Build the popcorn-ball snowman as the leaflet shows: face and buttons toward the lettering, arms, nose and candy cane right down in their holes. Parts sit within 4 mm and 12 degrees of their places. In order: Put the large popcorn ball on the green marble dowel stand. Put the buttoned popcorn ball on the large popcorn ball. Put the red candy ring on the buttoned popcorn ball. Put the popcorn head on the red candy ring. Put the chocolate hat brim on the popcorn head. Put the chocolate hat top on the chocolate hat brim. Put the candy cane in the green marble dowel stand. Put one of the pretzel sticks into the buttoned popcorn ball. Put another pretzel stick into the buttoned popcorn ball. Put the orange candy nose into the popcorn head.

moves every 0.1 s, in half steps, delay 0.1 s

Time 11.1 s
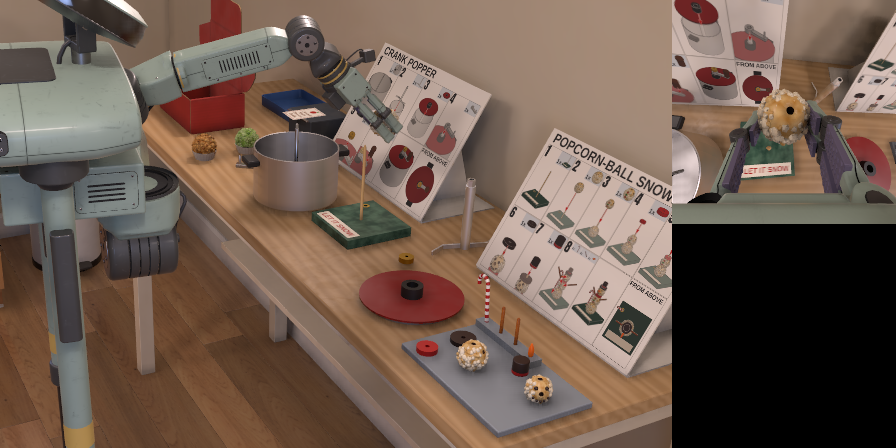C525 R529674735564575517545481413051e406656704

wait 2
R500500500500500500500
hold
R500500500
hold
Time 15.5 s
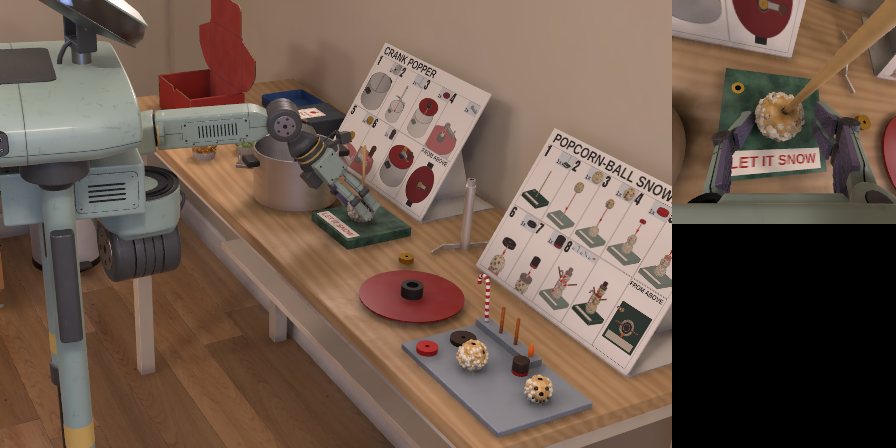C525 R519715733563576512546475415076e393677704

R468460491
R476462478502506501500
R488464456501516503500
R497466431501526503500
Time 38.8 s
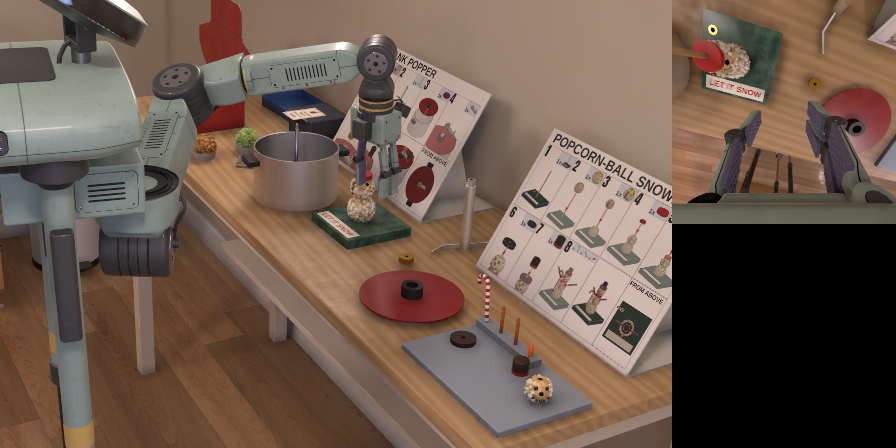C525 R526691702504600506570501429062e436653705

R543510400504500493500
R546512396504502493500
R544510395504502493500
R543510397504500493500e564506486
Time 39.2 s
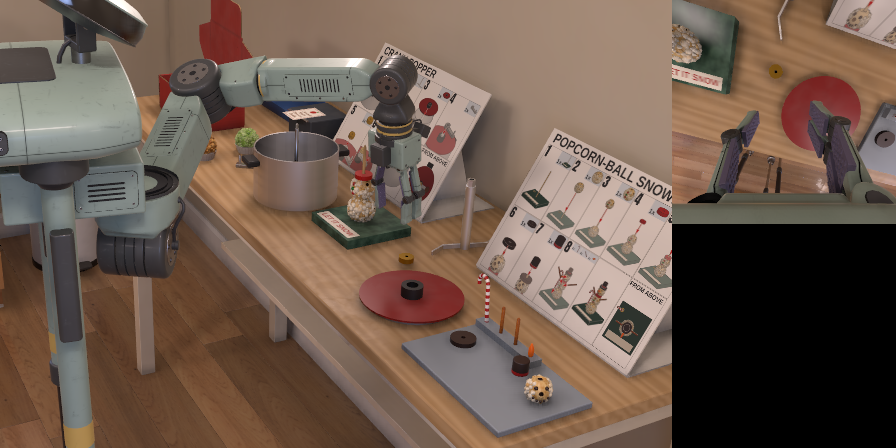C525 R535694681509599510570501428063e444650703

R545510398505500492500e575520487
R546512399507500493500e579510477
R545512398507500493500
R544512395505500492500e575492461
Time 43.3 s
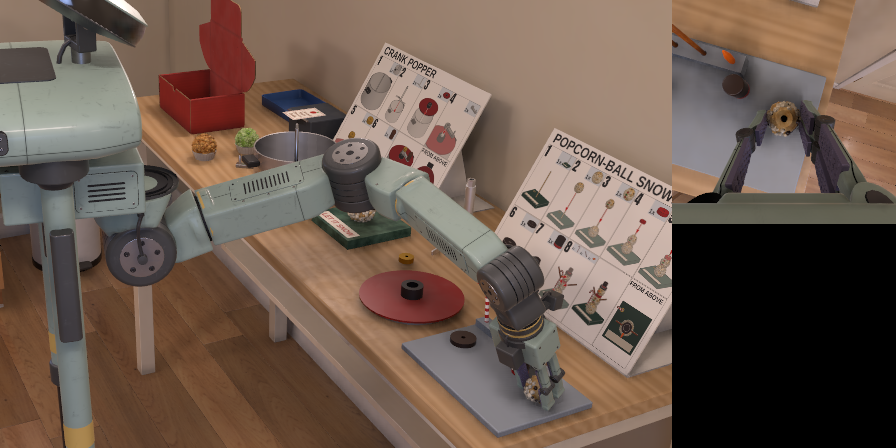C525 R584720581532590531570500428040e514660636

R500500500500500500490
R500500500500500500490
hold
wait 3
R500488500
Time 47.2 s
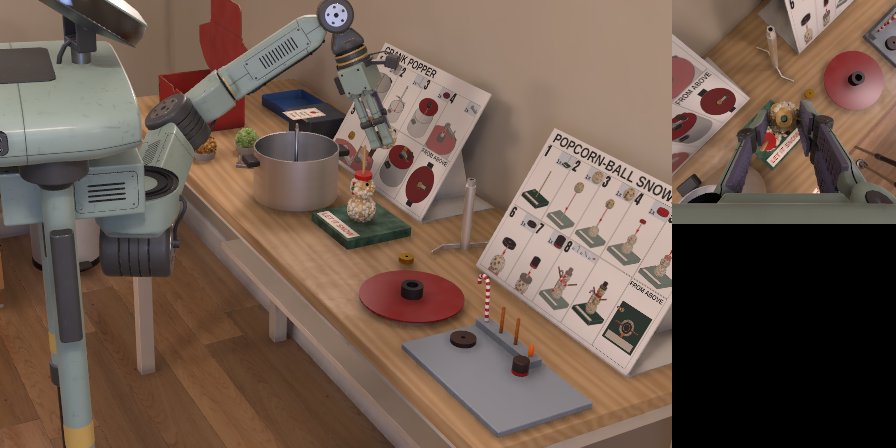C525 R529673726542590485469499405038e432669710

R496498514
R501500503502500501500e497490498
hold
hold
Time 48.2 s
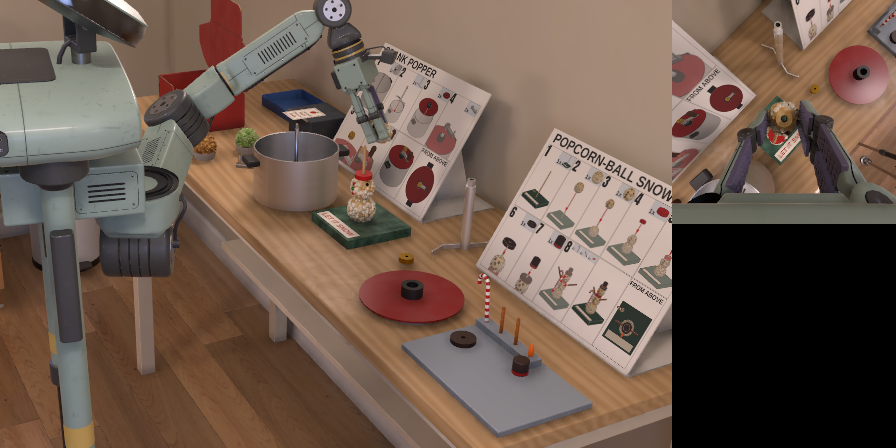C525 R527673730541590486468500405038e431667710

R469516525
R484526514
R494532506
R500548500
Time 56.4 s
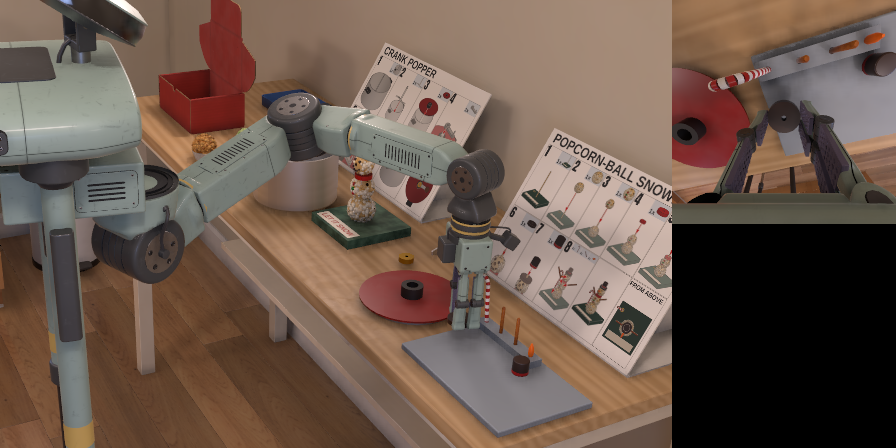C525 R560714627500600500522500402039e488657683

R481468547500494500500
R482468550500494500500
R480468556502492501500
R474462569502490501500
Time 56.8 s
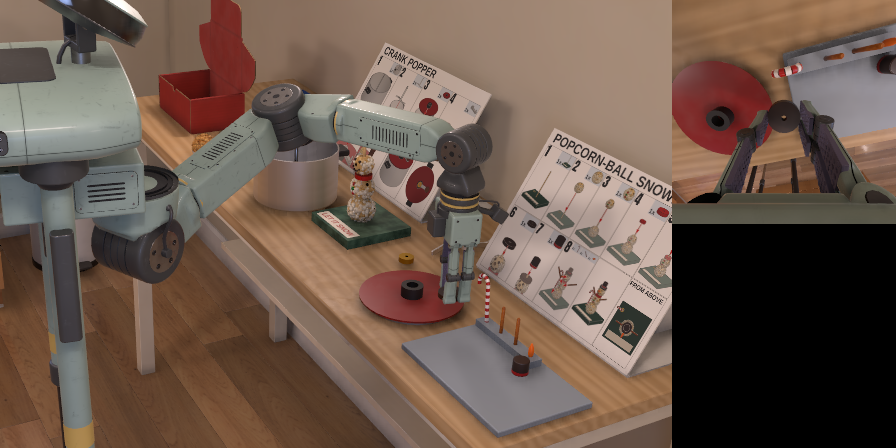C525 R556707637501600500525499403039e481654688

R470456580500490500500
R466454590499488502500
R465454591499486502500
R466456593502486501500
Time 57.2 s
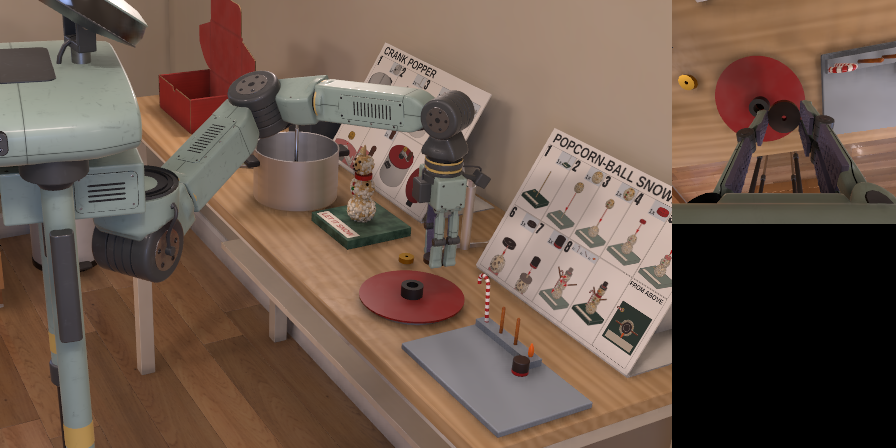C525 R550698653501600500533499406039e470651694

R464458596502486501500
R463462598500486500500
R464466596500486500500
R464470600502484501500
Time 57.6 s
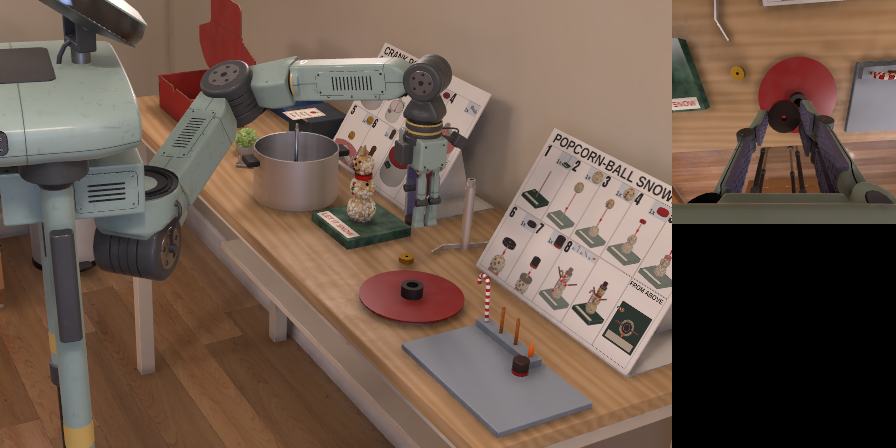C525 R542689673501600499542499409039e457648698

R463474602502484501500
R463476602502486501500
R463476602500486500500
R465474599500486500500
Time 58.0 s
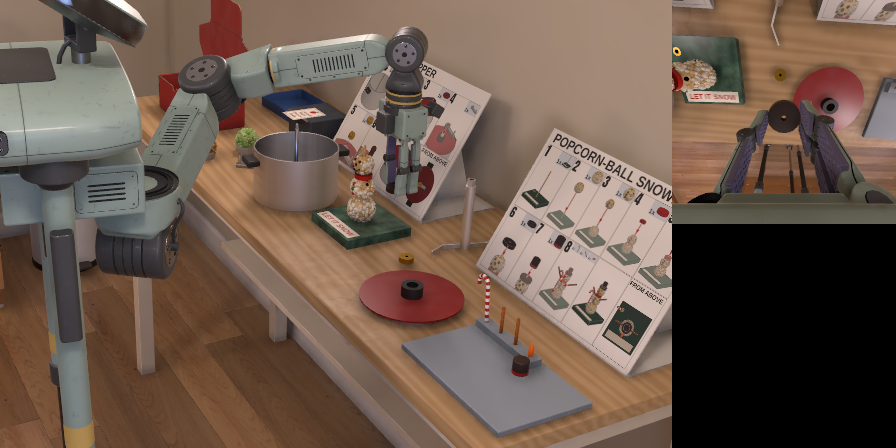C525 R535684694500600500552499415039e448647701

R464474600502486501500
R465474601502488501500
R467478595502490501500
R473482582502492501500
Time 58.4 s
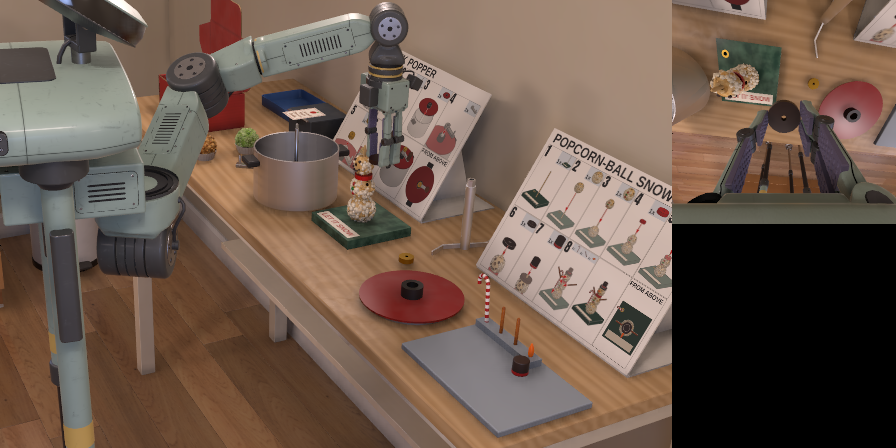C525 R527678715500600499560499420039e443646702

R480488561
R489494536502498501500
R496498514
hold
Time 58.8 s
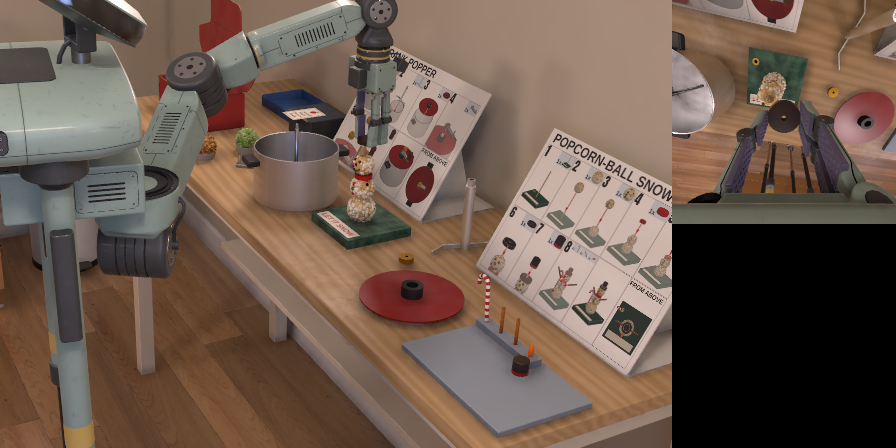C525 R522675729500600499563499422039e443646701

R500500500
hold
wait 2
R497502515
R495504530499498497500
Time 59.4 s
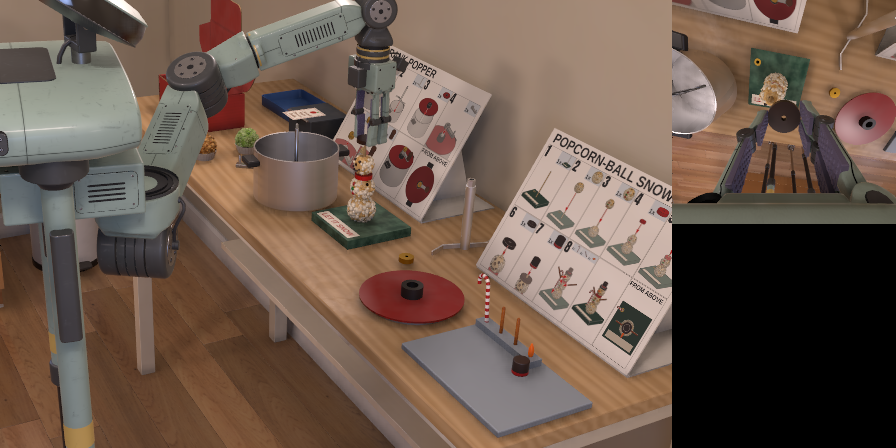C525 R522675729500600500563500422039e443646701

R497508531
R498514522
R498520511
R498524503
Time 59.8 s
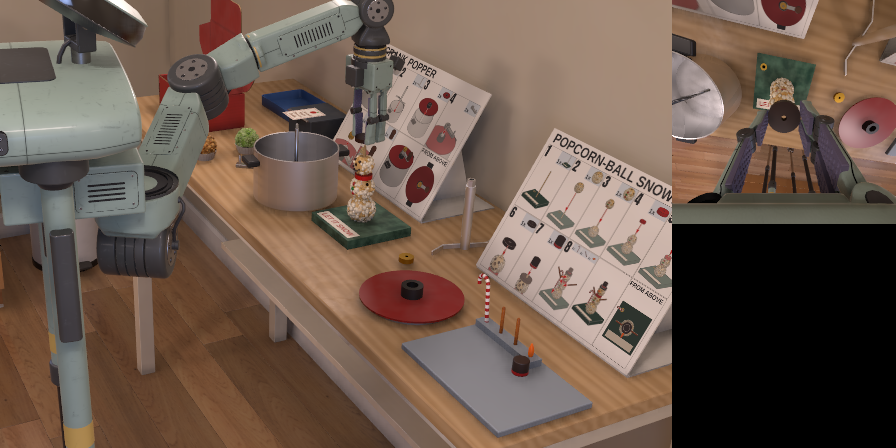C525 R522677735501600499564499423039e443648702

R500526500
R500526500
R500528500
R500524500
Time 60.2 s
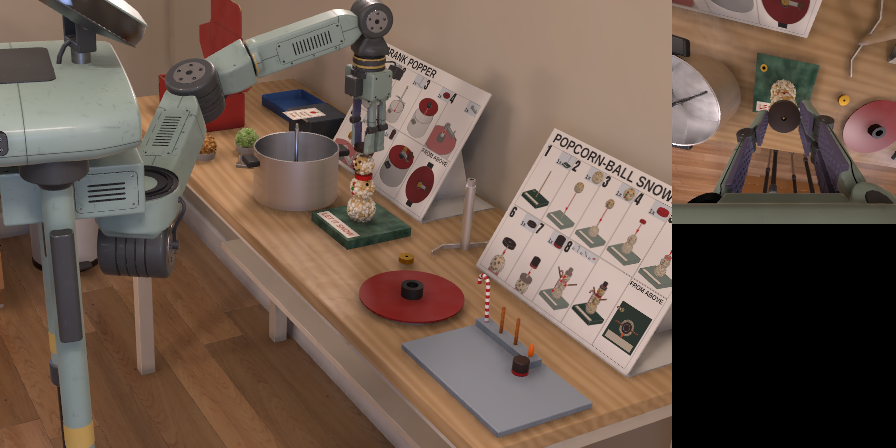C525 R521682735501600500564499423039e441650703

R500514500
hold
hold
R500502500500500500516
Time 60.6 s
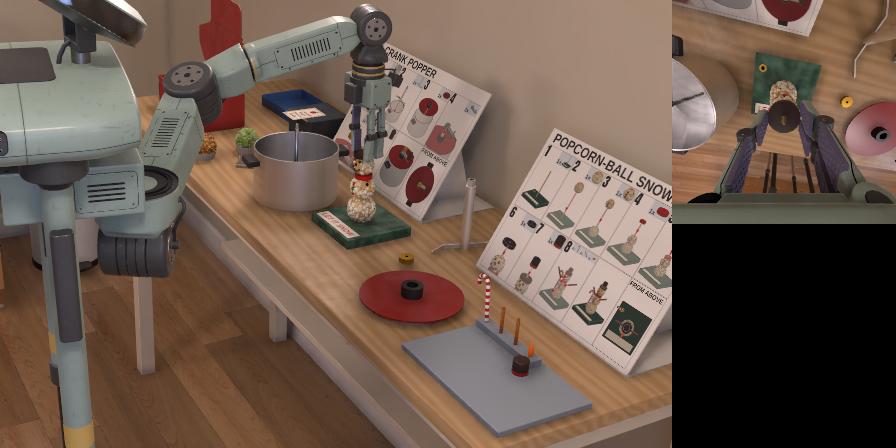C525 R521685735501600500564499423039e440651704

hold
hold
hold
hold
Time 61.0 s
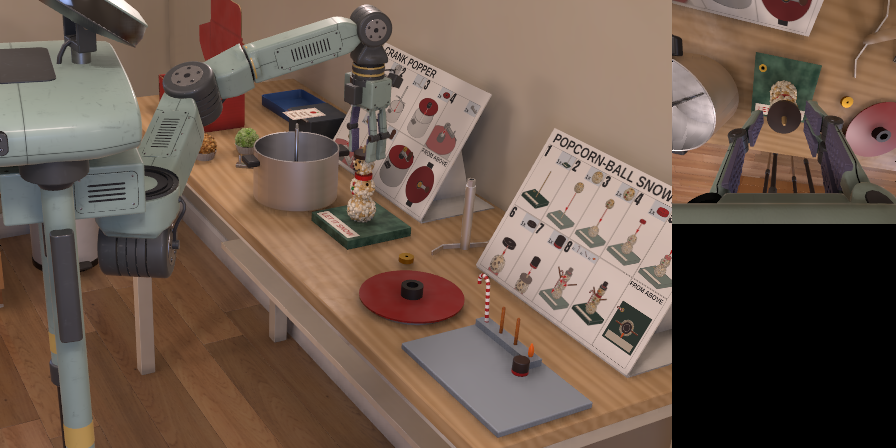C525 R521685735501600500564499423056e440651704

hold
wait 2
R500472500
R502446497
R509454479
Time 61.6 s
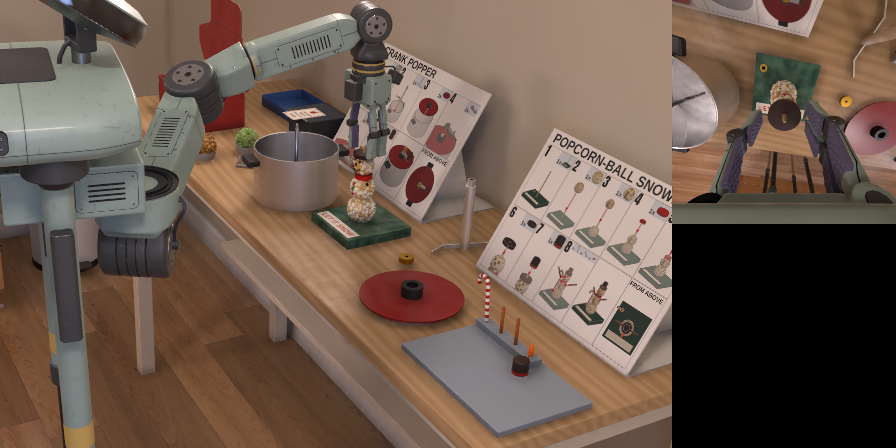C525 R521682735501600500564499423056e441651704

R514482464
R519500453
R520504446500500500492
R522506443
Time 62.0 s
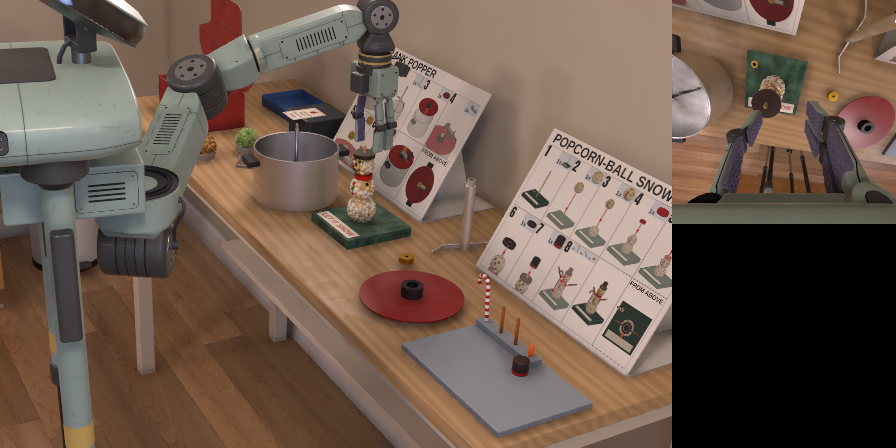C525 R524678727501600500564499423056e443647702

R524506441
R526506438
R526508431
R531512415
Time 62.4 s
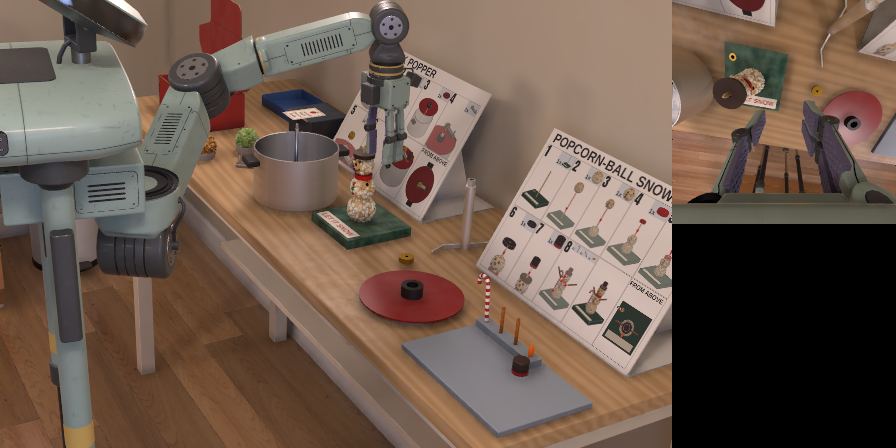C525 R529679714501600500564499423048e444647701

R537514405499500502500e528502494
R542514398e539502492
R542516394
R541516393
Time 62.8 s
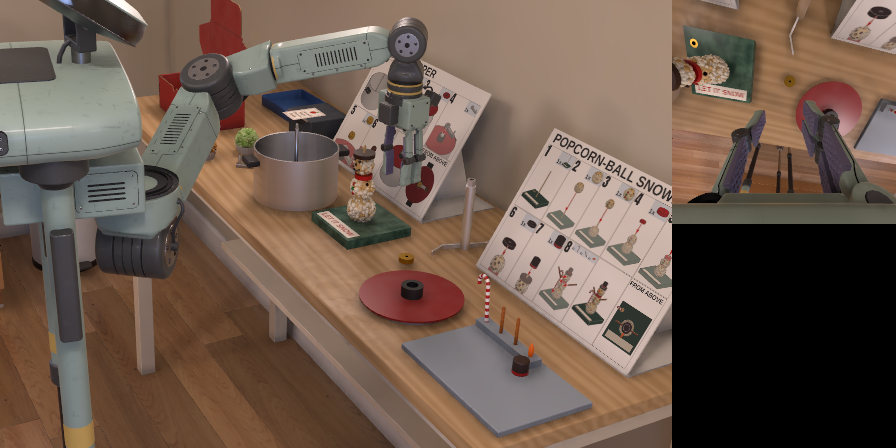C525 R537682694500600500564500423048e449646700

R540514397
R541516396
R543518397
R543518397
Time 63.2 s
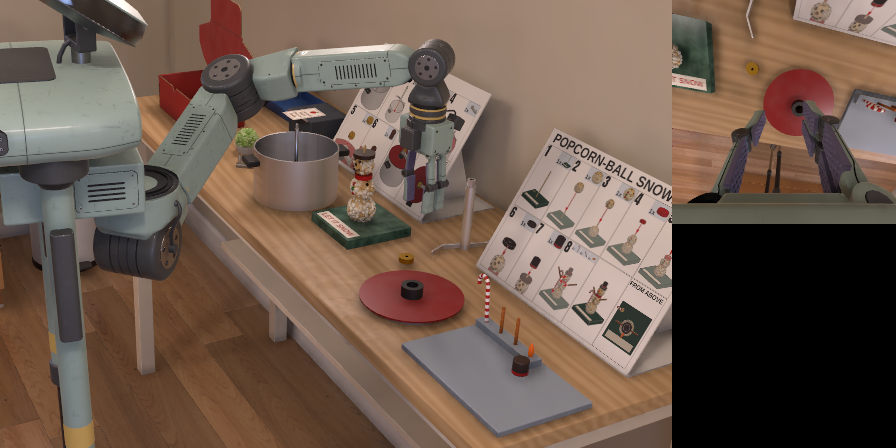C525 R546685673500600500564500423048e459645696

R543518397
R545520398e570518469
R546522399e577532466
R549528398e577528459
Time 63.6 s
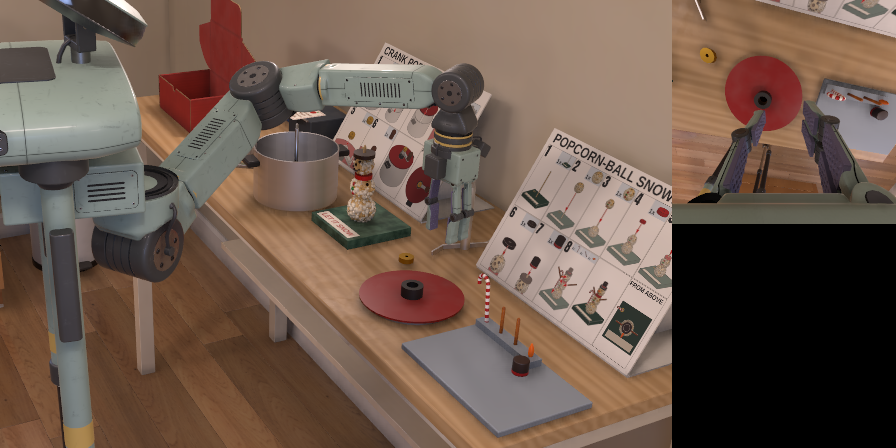C525 R555689651500600500564500423048e473646689

R549532406e569518452
R552534405
R554536406
R551534407
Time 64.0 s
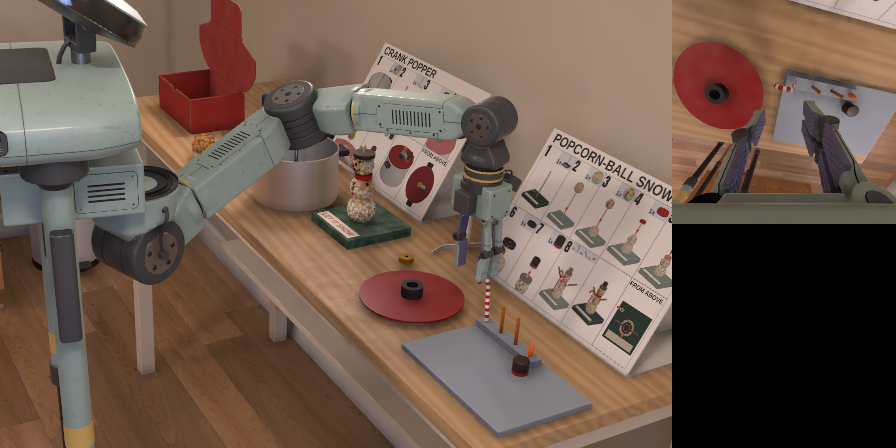C525 R566696631500600500564500423048e488651679

R550534404
R549534406
R549536410
R543532426
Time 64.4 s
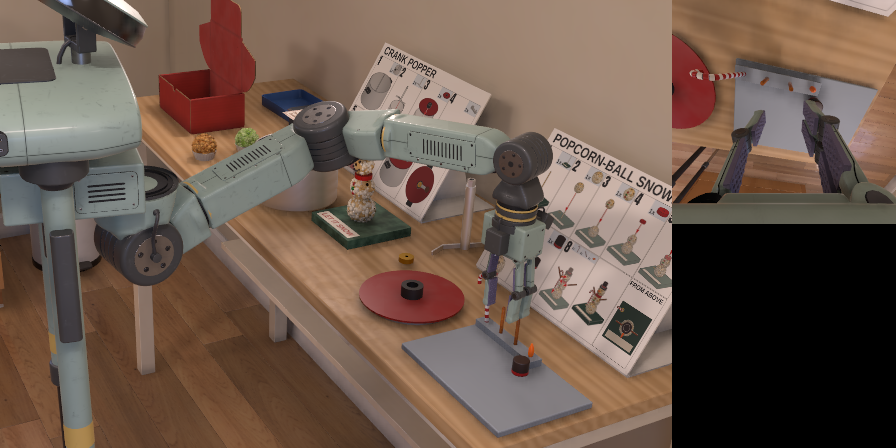C525 R576703611499600500564500423048e501654664

R534524443
R520514470
R508506488
hold
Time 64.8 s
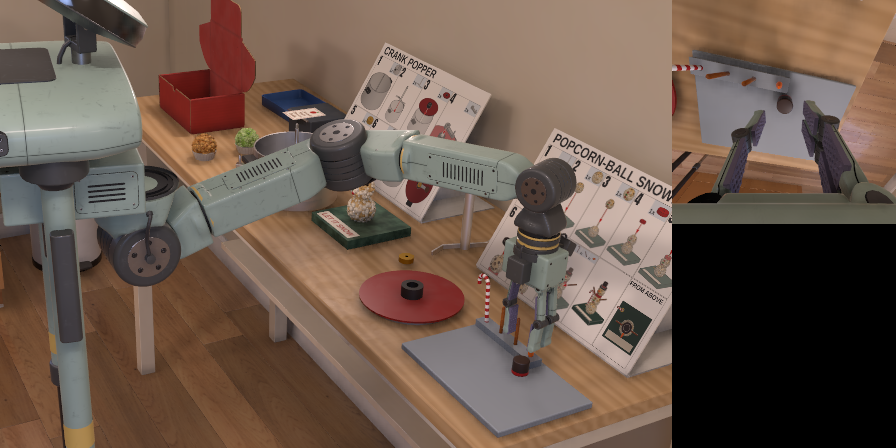C525 R582708600500600500564500423048e508658652

R500500500
hold
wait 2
R500520500
R500540500
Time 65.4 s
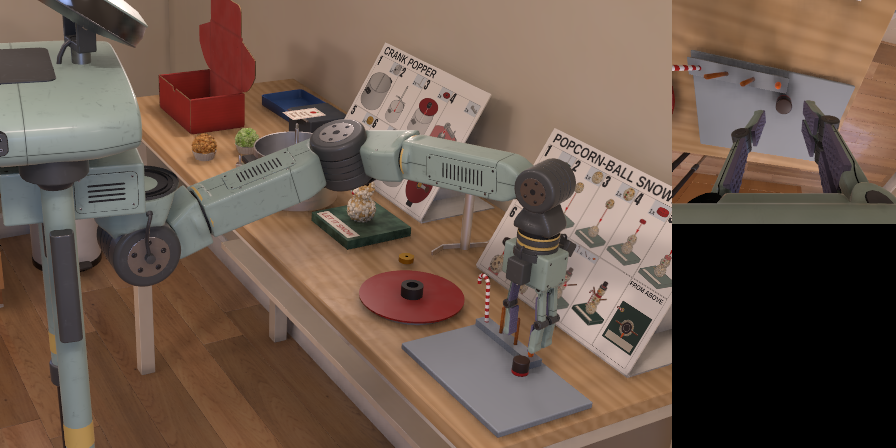C525 R582708600500600500564500423048e508658652

R500550500502500501500
R500546500
R500536500
R499526502
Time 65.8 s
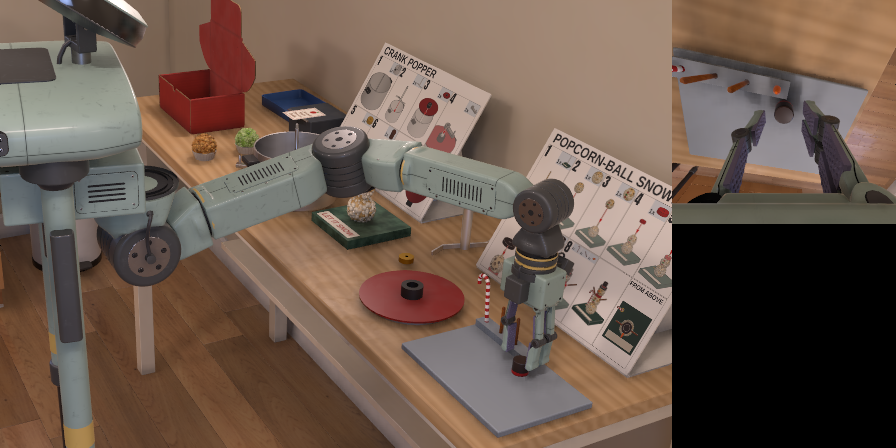C525 R582717600500600500564500423048e509662653

R499514502
R500504500
hold
R500500500500500500460
R500500500500500500460
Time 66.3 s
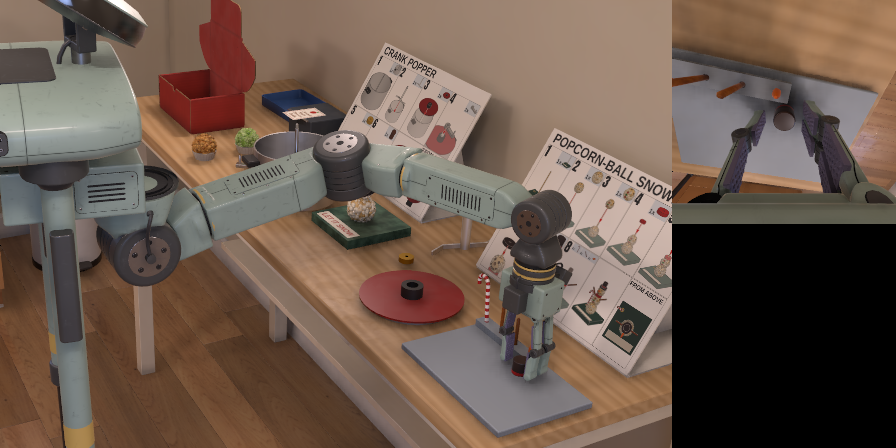C525 R582720600500600500564500423048e509663654

R500500500500500500460
R500500500500500500460
R500500500500500500466
hold
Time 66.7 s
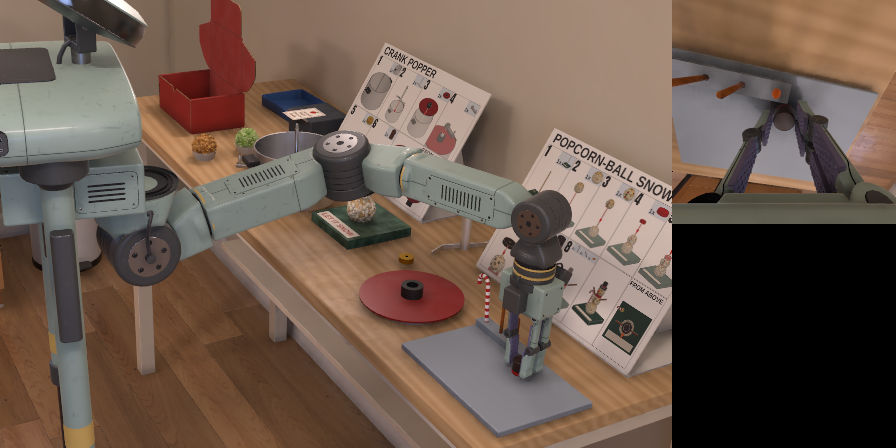C525 R582720600500600500564500423026e509663654

hold
hold
hold
hold
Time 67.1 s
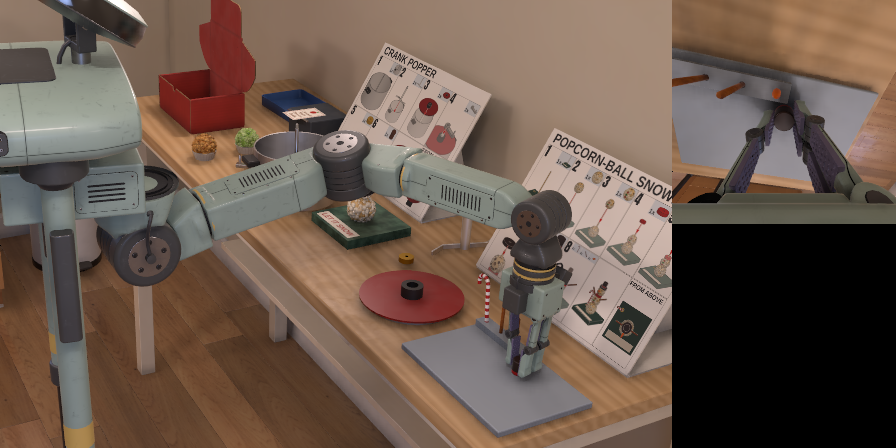C525 R582720600500600500564500423024e509663654

R500488500
R499474502
R490452515
R478438534
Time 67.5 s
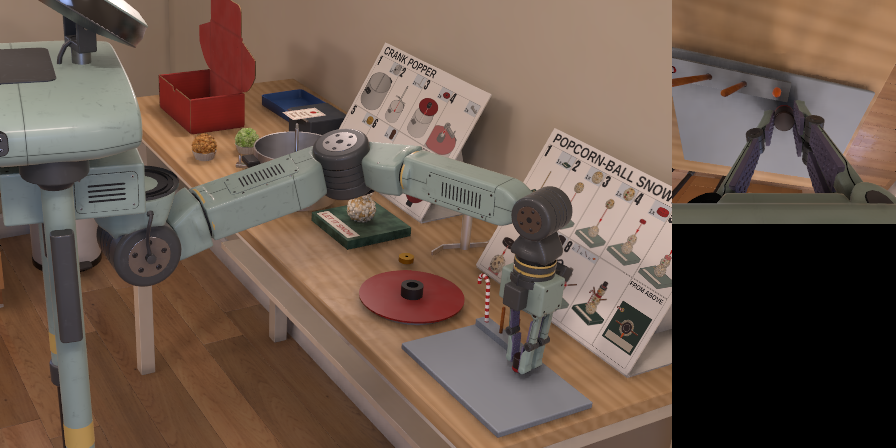C525 R582718600500600500564500423024e509662654

R465434554
R455438573
R450446582
R446452587
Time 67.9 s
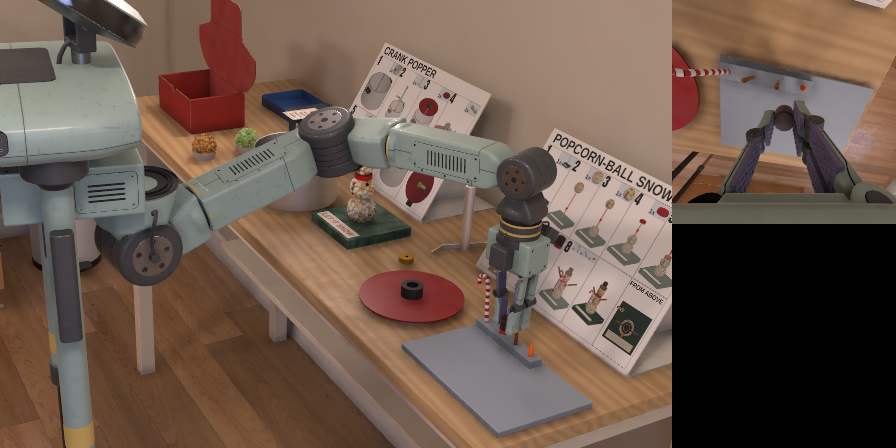C525 R575705611501600500564500423024e502655663

R448458588
R450462589
R450464592
R452468593e438494555
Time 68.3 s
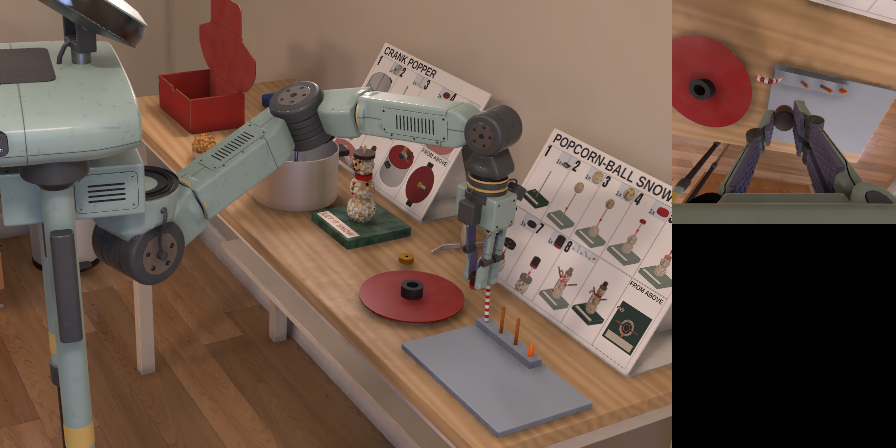C525 R564696629501600500564500423024e489649678

R454472597
R456474598
R457476600
R458480599
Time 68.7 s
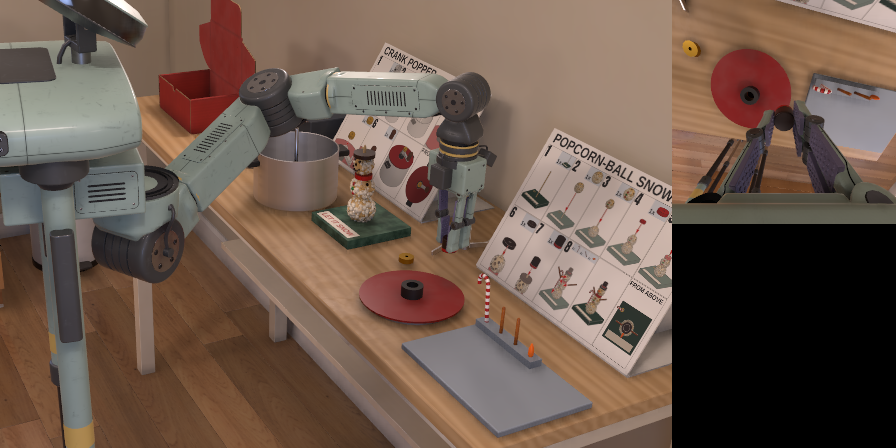C525 R554689649501600500564500423024e475648689

R460482603
R463484602
R464484600
R463484602
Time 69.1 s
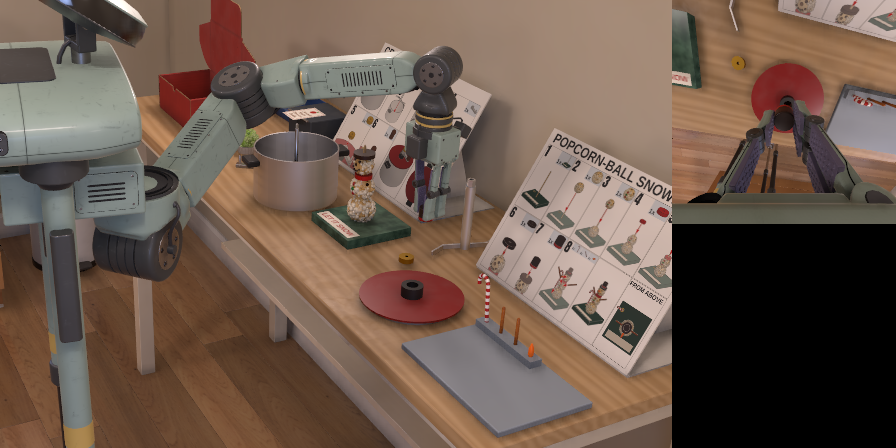C525 R546685670500600500564500423024e462648696

R462484604
R461484601
R459480600502502501500
R458478602
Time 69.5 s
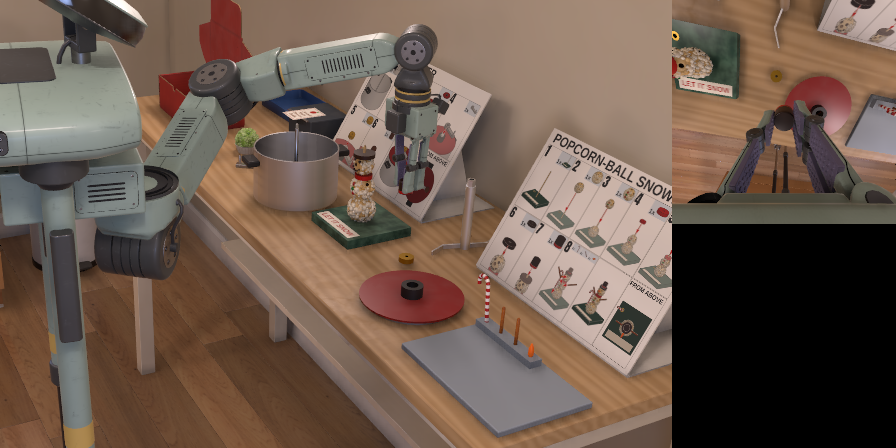C525 R538682691500600500564500423024e452649700

R459478600
R458478599
R460478595
R461480594
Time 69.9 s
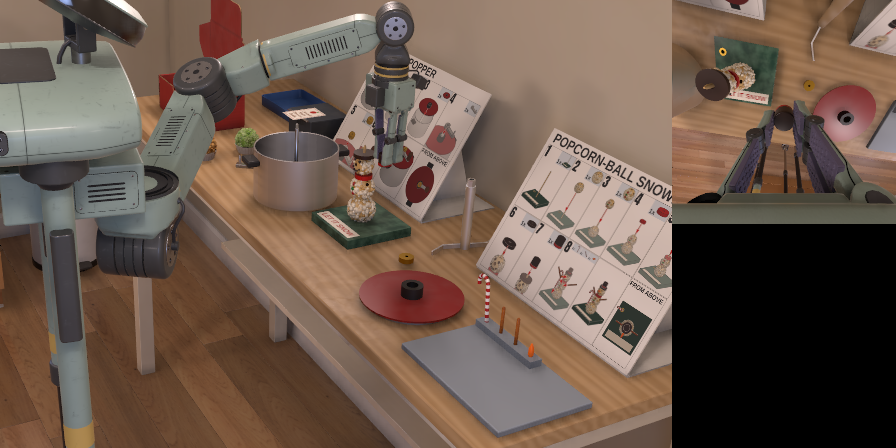C525 R529677713500600500563500422024e445648702

R468484579
R476488563
R486492536
R495496516
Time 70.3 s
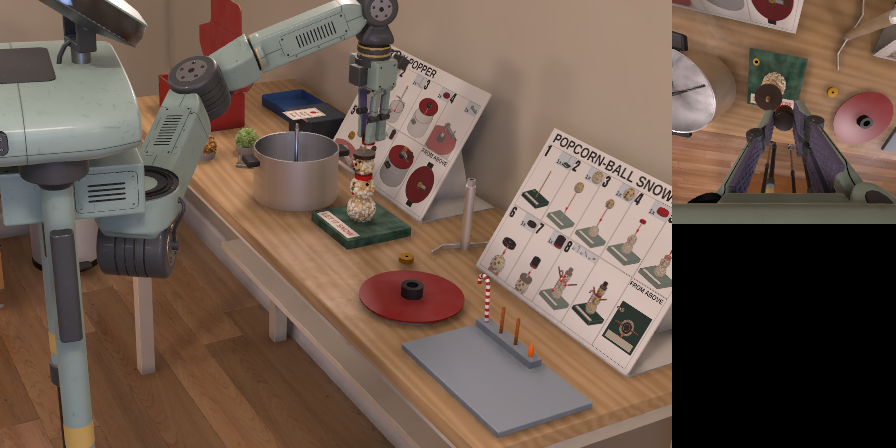C525 R522674729500600500563500422024e444648702

hold
hold
hold
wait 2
R500510514498498499500
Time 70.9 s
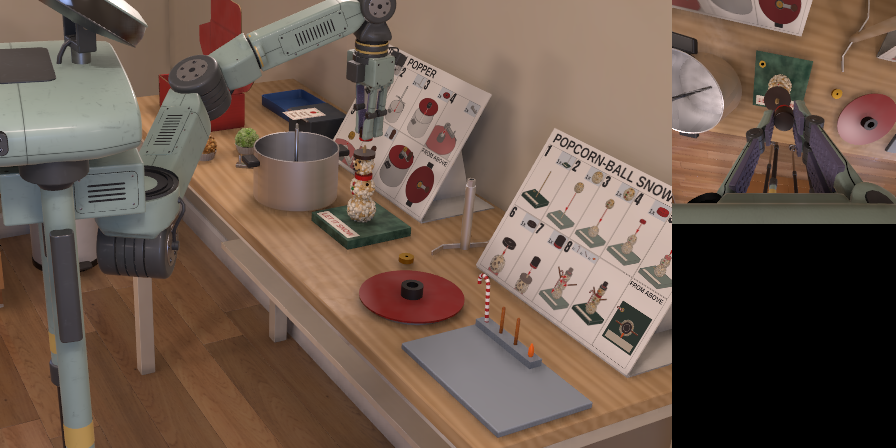C525 R522673731500600501563501422024e444648702

R500520526
R500528522
R500528507
R500528500
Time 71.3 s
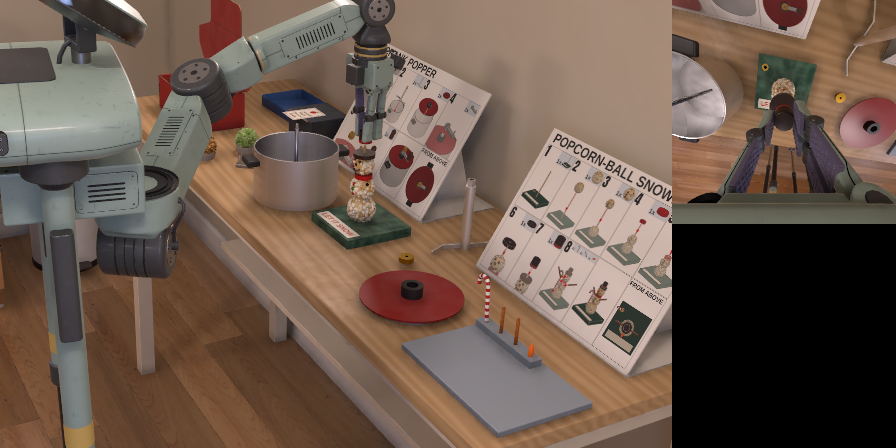C525 R522677735500600500564500423024e444650703

R500526500
R500518500
hold
hold
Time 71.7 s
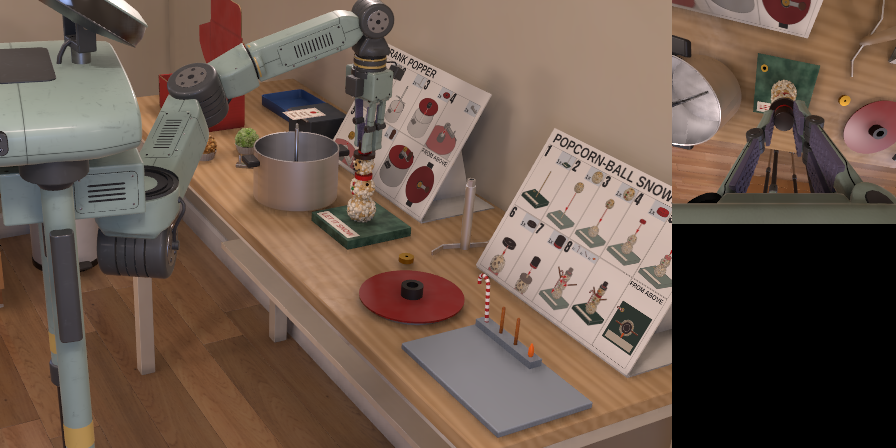C525 R522681735500600500564500423024e443652704

R500504500500500500515
hold
hold
R500500500
